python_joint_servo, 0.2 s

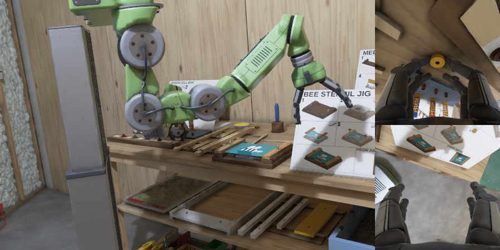R joints 0 -5 84 51 56 -143 84, 580 -196 247, 34 0 -94, 83 -47 30, 126, tips 18 -74 147, 18 74 147, -18 74 147, -18 -74 147. L joints 67 2 20 93 136 118 64, 250 642 22, 5 33 -94, -99 15 0, 27, tips 19 21 146, 18 -22 146, -18 -20 146, -18 19 146. Torso joints 751. Base. Camera 33 -1184 461, 14 97 -20, 98 -17 -10
right.servo_j([-0.001, -0.094, 1.473, 0.898, 0.978, -2.493, 1.468])
right.gripper.move(0.126)
right.move_thumb(0.018, -0.074, 0.147)
right.move_index(0.018, 0.074, 0.147)
right.move_middle(-0.018, 0.074, 0.147)
right.move_ring(-0.018, -0.074, 0.147)
left.servo_j([1.164, 0.033, 0.342, 1.624, 2.366, 2.055, 1.117])
left.gripper.move(0.027)
left.move_thumb(0.019, 0.021, 0.146)
left.move_index(0.018, -0.022, 0.146)
left.move_middle(-0.018, -0.020, 0.146)
left.move_ring(-0.018, 0.019, 0.146)
torso.move(0.751)
base.move(0.000, 0.000, 0.000)

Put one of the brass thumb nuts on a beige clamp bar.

left.gripper.move(0.010)
left.move_thumb(0.019, 0.016, 0.145)
left.move_index(0.018, -0.015, 0.145)
left.move_middle(-0.018, -0.015, 0.145)
left.move_ring(-0.018, 0.014, 0.145)
